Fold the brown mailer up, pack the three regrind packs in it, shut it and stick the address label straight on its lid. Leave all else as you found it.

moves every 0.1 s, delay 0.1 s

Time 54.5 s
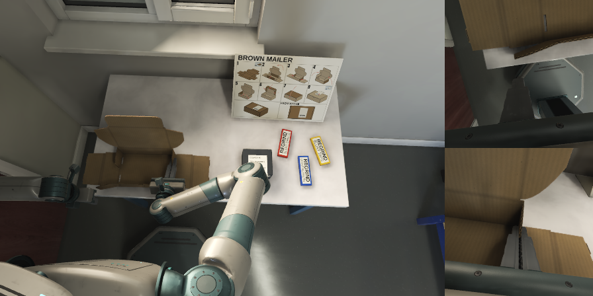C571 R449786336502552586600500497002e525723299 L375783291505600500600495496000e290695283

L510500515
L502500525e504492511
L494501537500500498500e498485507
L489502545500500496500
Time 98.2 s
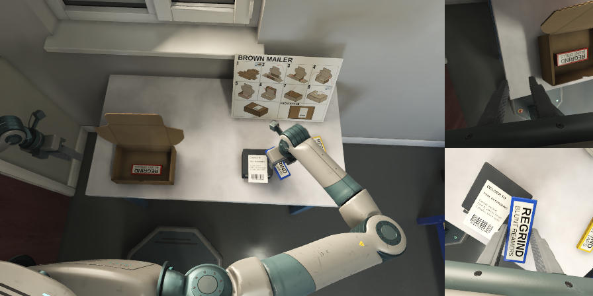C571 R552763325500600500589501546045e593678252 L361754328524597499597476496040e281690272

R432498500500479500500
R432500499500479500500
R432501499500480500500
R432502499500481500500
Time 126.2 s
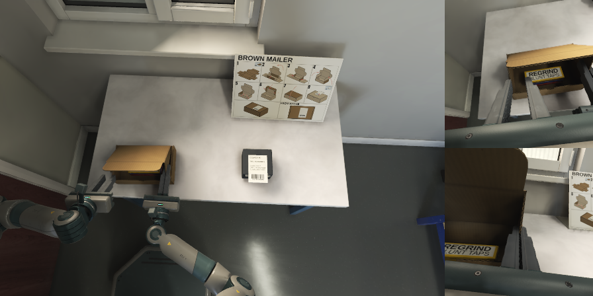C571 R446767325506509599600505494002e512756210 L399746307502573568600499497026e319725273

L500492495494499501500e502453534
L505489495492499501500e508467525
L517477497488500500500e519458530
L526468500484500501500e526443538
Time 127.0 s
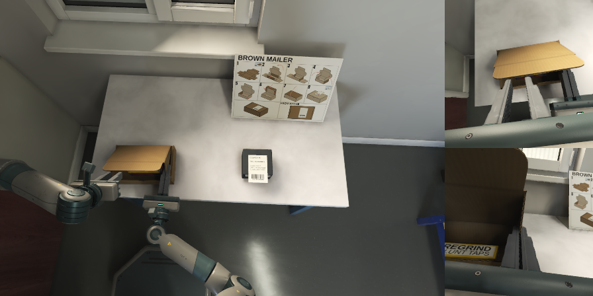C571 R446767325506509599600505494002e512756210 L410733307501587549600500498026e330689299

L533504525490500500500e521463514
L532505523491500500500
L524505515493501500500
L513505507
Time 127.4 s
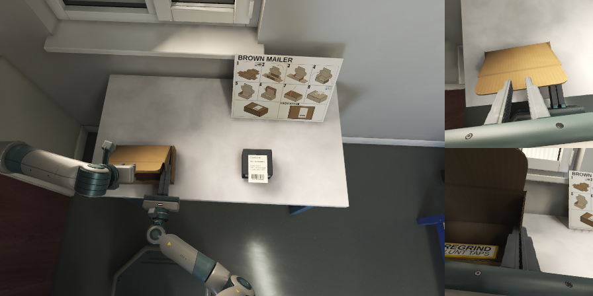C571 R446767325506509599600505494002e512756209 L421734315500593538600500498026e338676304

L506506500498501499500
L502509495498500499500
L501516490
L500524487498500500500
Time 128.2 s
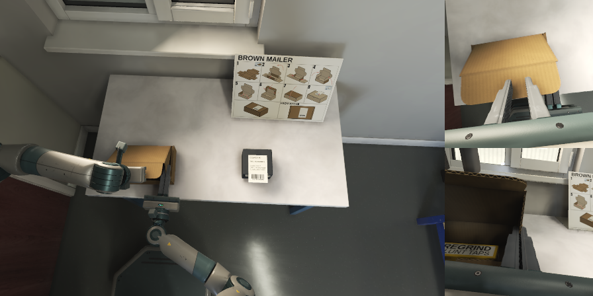C571 R446768324506508600600505494002e511757209 L425745313501595532600500498026e341684303

L499529492502500500500e500515495
L499524500503500500500e499511496
L499523511503500500500
L500521516503500500500
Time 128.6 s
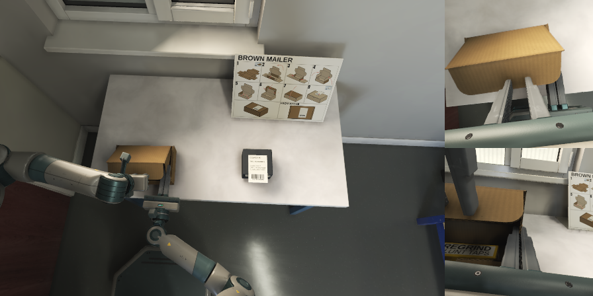C571 R446768324506508599600505493002e511756209 L425755310501594535600500498026e341690301

L500514513
R500499500 L499505503500500499500
L499494489498500499500
L499485481496500500500
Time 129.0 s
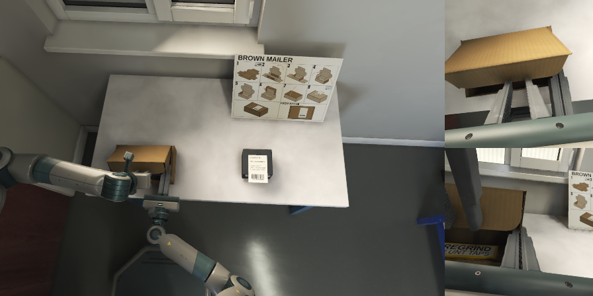C571 R446767325506509599600505493002e511756210 L425760314500593537600500498026e341692300

L499481482496500500500
L499478490496500500500
L499471500494500500500
L498465508492500500500e496474507
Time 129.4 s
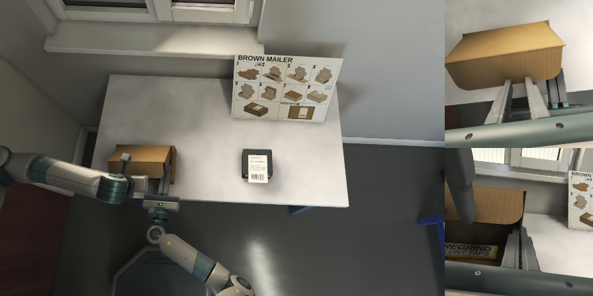C571 R446767325506509599600505493002e511756210 L425755309501594533600500498026e341690301

L496464517489500500500
L494470521487500500500
L493479524487500500500
L494489523489500500500
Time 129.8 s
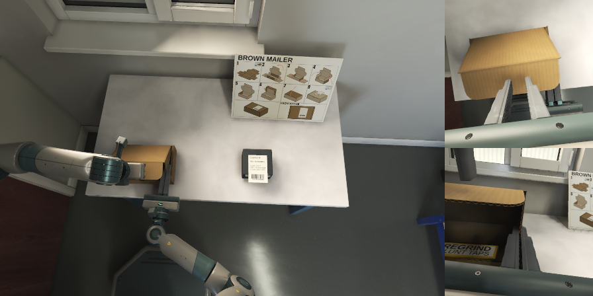C571 R446767325506509599600505493002e511756209 L424744314501598522600500498026e339682303

L495501524491500500500
L495511527492500500500
L494521534491500501500
L493524535491500500500
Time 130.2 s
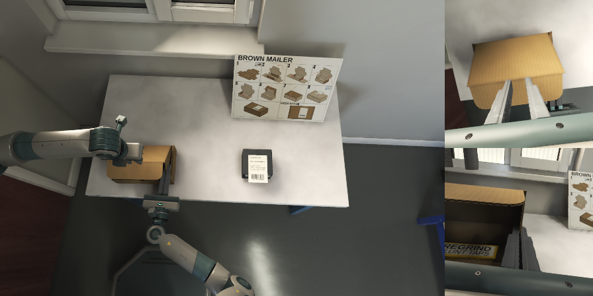C571 R446767325506509599600505493002e511756209 L422743323500600509600500498026e338680303

L495517525494500500500
hold
hold
L500499499
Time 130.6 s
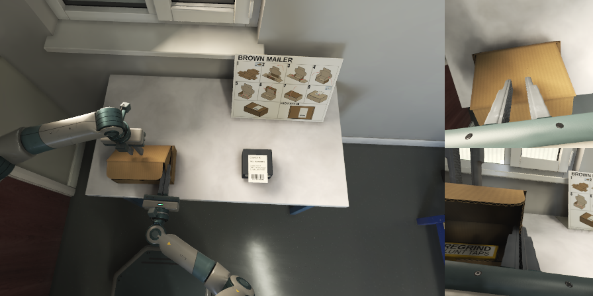C571 R446767325506509599600505493002e511756209 L420749332500600500600500498026e340682303

hold
R500499499500500500524 L500501498500500500540
L500507494500500500540
L500511492500500500540
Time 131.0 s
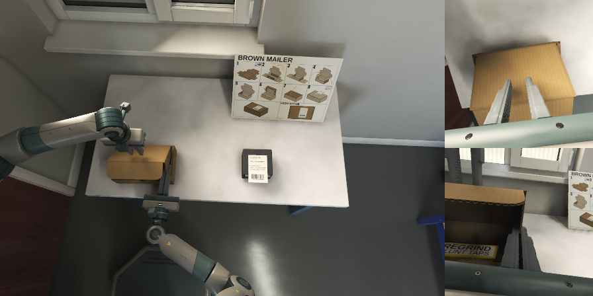C571 R446767325506509599600505493016e511756209 L420749332500600500600500498041e340682303

L499510492500500500524
R499498493
R499496474499499499500
R498494455497497498500e515498475 L499501497
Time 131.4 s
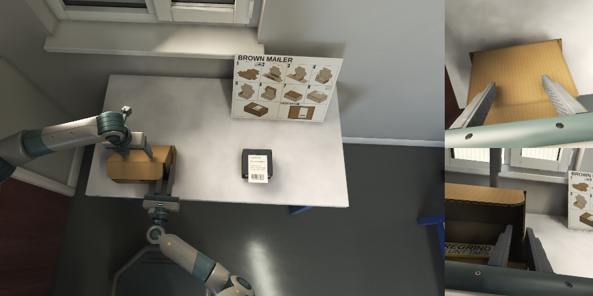C571 R446767325506509599600505493026e511756209 L420752331500600500600500498090e340684302

R497492443496496497500e519497468 L499503495
R496490445497497497500e516496470 L499506493
R493489456499498497500 L499507492
R488486469500499498500 L499506493
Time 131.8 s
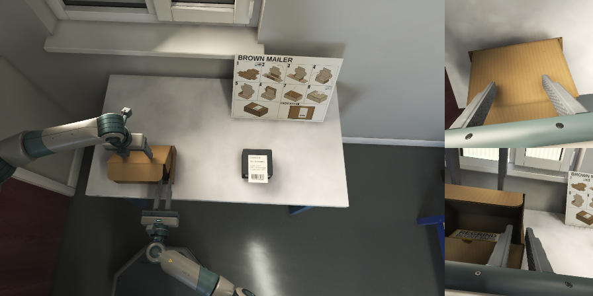C571 R445766310503513599600502496026e517755199 L420753330500600500600500498090e339685302

R478481478501499499500
R468474484502500500500
R459468488503500500500e462514502
R454466494503500500500e455514508
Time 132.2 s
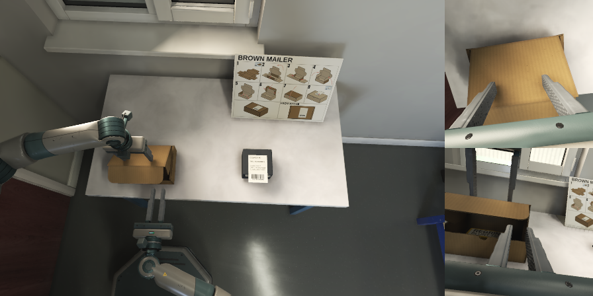C571 R439759298502513599600500498026e513756194 L420755328500600500600500498090e339686302

R455467502503500500500e454513515
R460472508
R473481510502500500500 L500500499
R485489511
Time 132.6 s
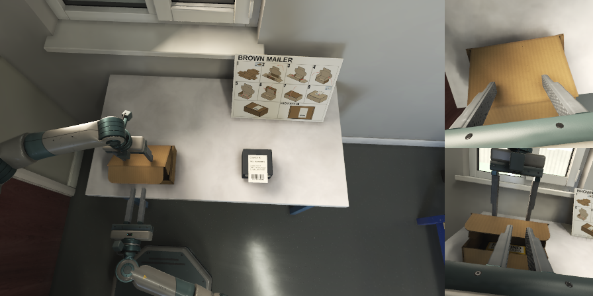C571 R424748298502510599600500498026e497761197 L420755328500600500600500498090e339686302

R494497515
R498500519
hold
R500500506
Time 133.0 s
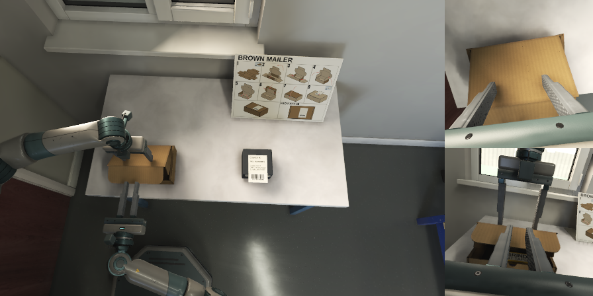C571 R420746304502509600600500498026e492762201 L420755328500600500600500498090e339686302

hold
hold
R500511503 L500499498
R500523508e505498506 L501499497
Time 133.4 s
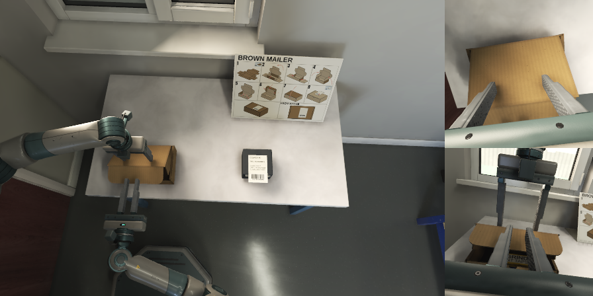C571 R420746305502509600600500498026e492762202 L420755328500600500600500498090e339686302

R501530515
R501526520
R501521524
R501517525 L500500499
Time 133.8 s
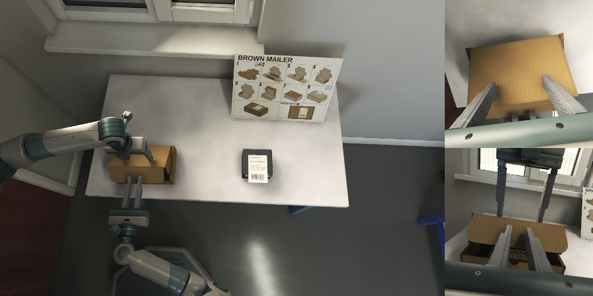C571 R420756311502508600600500498026e493761205 L420755327500600500600500498090e339686302

R500516518 L500505495
R500518507 L500511492
R500522497e502500499 L499517488
R500522492e502501497 L499519489
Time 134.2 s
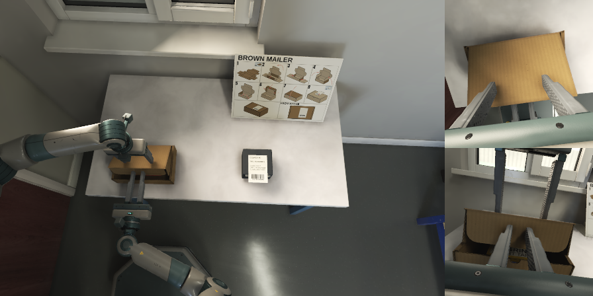C571 R420762316502508600600500498026e492761208 L420758326500600500600500498090e339687301

R500516493 L500514491
hold
hold
hold
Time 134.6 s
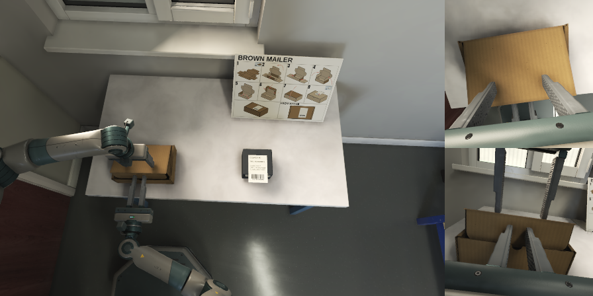C571 R420767314502508600600501498026e493761206 L420762324500600500600500498090e339691300

hold
R500493480500500499504 L500504497e501500500
R500487461 L500508495e501501500
R502485454500500498500 L500514494
R507487463500500497500 L500518493
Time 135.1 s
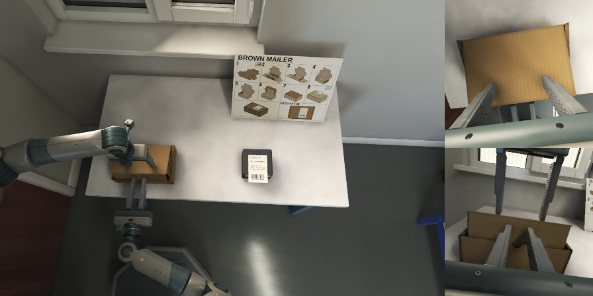C571 R420766309502509600600500498030e494761203 L420763323500600500600500498090e339691300

R513491478500499495500 L500521494
R519495487500499493500 L500521496
R532498493500499488500e534491497 L500519497
R545499495500498483500e546486499 L500516498
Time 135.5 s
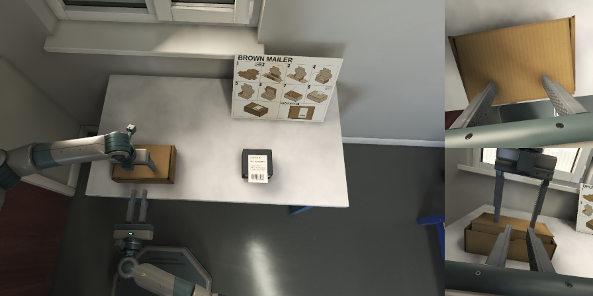C571 R423763299501509600600495499030e499761195 L420770322500600500600500498090e339694299

R555500496500498479500e556482500 L500511499
R558500496499498478500e559478499 L500507499
R558500496499498477500e558475499
R558500496499498477500e557472499 L500501500
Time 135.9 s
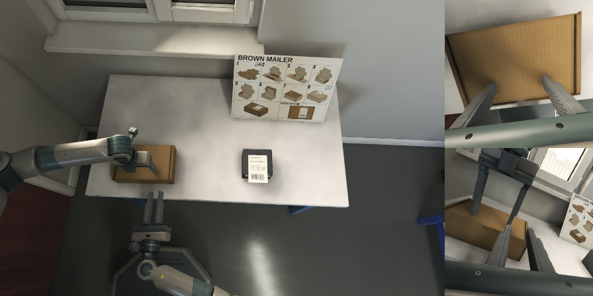C571 R440763297501510600596472502030e517755195 L420774321500600500600500498090e339696298

R558501497499498478500e555469498 L501486501499500499500
R558501497500498478500e554466498 L502470504498500496500
R558500496500498478500e552463498 L505460511496501490500
R558501495499498477500 L507462517493501485500
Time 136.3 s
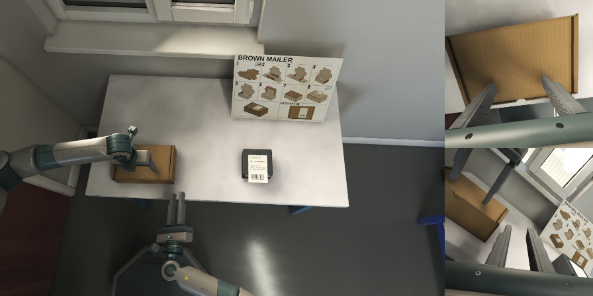C571 R461763296501511599585448505030e537744194 L421770322501600499600499498090e338695299

R557500495499498477500 L509467521491501481500
R557500496499498477500 L511469524491502479500
R557501496499498478500 L511470524491502478500
R558501496499498478500e538455500 L510472523492502479500
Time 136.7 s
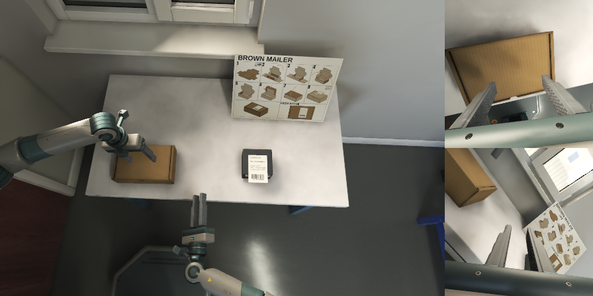C571 R481764295501512599567426508030e554730193 L424758329521597490598478497090e333692298

R557501496499498478500e535454502 L507480515494501485500
R557500496499498477500 L503489507
R557500496499498477500
R558500495499498477500
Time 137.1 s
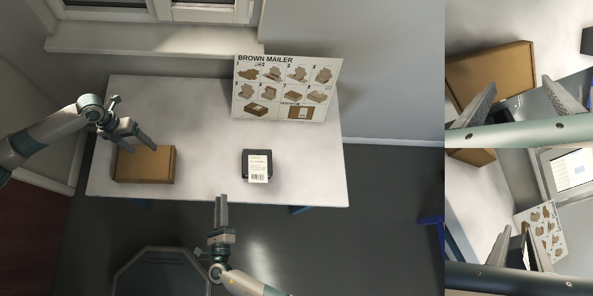C571 R499764294501513599548413511030e567714192 L427751335539590482592460498090e331693298

R558500496499498477500
R557500496499498478500
R550501498500498480500
R541503500500498484500
